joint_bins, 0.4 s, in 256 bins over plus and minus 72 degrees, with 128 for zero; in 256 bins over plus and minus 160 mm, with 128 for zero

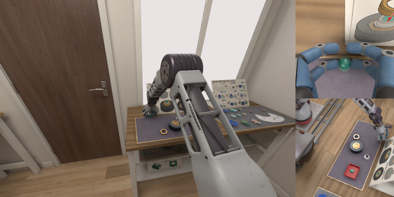R joints -3 46 85 0 24 90, 1054 45 829, 42 3 -91, 5 -100 0, 11, tips 18 -16 129, 18 11 128, -18 18 130, -18 -19 130. Torso joints 328. Camera 329 175 1332, 89 -14 -43, -16 -99 0

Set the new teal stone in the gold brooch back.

130 118 130 129 137 126 21 128 128 128 128 128 128 128 128 128 128 128 128 128
